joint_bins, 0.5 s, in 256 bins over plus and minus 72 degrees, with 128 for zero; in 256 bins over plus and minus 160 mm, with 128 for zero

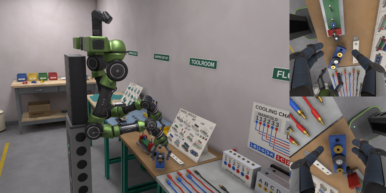R joints 14 -27 125 -12 -59 -161, 344 -304 939, 0 0 -100, -87 49 0, 73, tips 0 -45 145, 12 44 147, -12 44 147. L joints -50 7 110 -23 -83 -147, 410 -107 1031, 0 0 -100, 97 -23 0, 72, tips 0 45 145, 12 -44 147, -12 -44 147. Torso joints 762. Base. Camera -322 -1433 1660, 42 87 -24, 90 -43 2

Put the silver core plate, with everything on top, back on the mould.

128 128 128 127 127 129 148 128 128 128 128 128 128 128 128 128 125 133 98 137 157 119 146 128 128 128 128 128 128 128 128 128 128 128 128 128
